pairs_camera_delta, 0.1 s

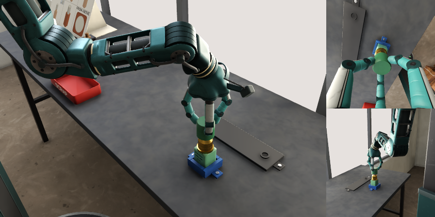R 107 34 799, 6 80 60, -88 32 -34, 38, tips 0 -24 152, 25 14 152, -25 15 152. Base. Camera 667, -6 -80 -60

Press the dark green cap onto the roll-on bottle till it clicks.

position x=+2 y=+12 z=+10 rotation rx=+0.0 ry=+0.0 rz=-0.1 grip=-15 thumb thumb_x=+0 thumb_y=+20 thumb_z=-10 index index_x=-26 index_y=-15 index_z=-14 middle middle_x=+26 middle_y=-15 middle_z=-14
